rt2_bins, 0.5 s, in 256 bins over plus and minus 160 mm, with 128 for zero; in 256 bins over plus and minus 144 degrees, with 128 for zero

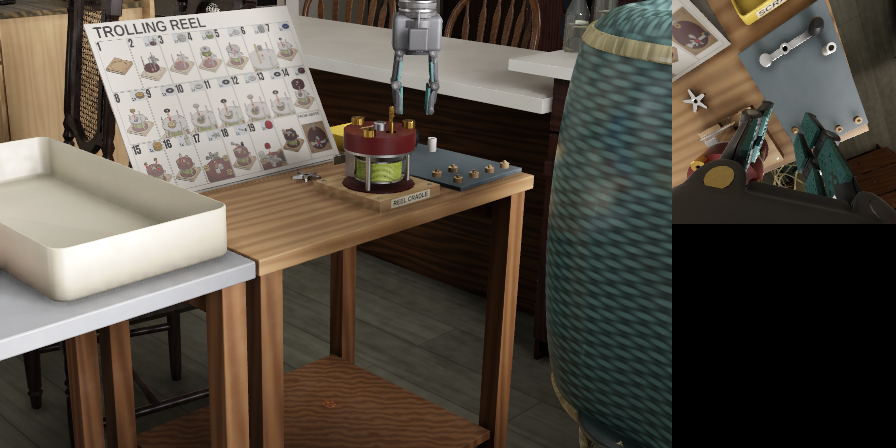R 624 -233 128, 0 0 -100, -76 -65 0, 40. Camera -363 1101 473, 62 -71 -33, -75 -66 1

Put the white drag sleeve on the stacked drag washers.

0 148 57 85 128 128 139 164
